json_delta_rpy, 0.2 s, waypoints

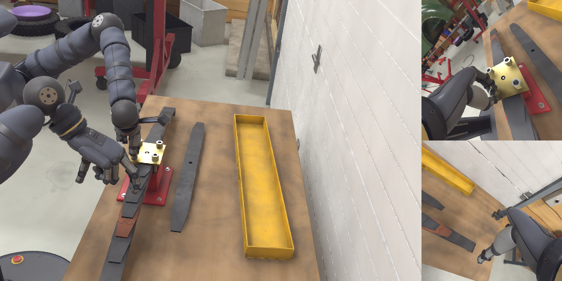R 492 -290 320, 0 0 -100, 100 0 0, 96, tips 15 -12 123, 23 106 124, 6 106 125, -10 40 66, -21 39 60. L 454 73 146, 0 0 -100, 19 -98 0, 11, tips 15 -33 124, 23 -60 125, 5 -58 125, -10 -43 56, -22 -42 51. Base. Camera 731 -984 892, -4 85 -53, 99 10 8

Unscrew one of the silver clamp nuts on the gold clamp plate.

{"right": {"position": {"x": -0.1, "y": -0.1, "z": 0.0}, "thumb": {"thumb_x": -0.2, "thumb_y": 0.3, "thumb_z": 0.1}, "index": {"index_x": -0.1, "index_y": 0.1, "index_z": 0.0}, "middle": {"middle_x": 0.1, "middle_y": 0.0, "middle_z": 0.0}, "ring": {"ring_x": -0.1, "ring_y": 0.1, "ring_z": 0.5}, "little": {"little_x": 0.6, "little_y": -0.1, "little_z": 0.5}}, "left": {"position": {"x": 0.2, "y": -0.2, "z": -0.1}, "rotation": {"roll": 0.0, "pitch": 0.0, "yaw": 16.5}, "grip": 0.00, "thumb": {"thumb_x": 3.8, "thumb_y": -18.1, "thumb_z": -6.2}, "index": {"index_x": -2.2, "index_y": 12.1, "index_z": -4.0}, "middle": {"middle_x": 0.8, "middle_y": 7.0, "middle_z": -3.1}, "ring": {"ring_x": -0.2, "ring_y": 0.0, "ring_z": -0.1}, "little": {"little_x": 0.4, "little_y": 0.0, "little_z": 0.0}}, "base": {"forward": 0.1, "left": 0.0, "turn_left": 0.0}}
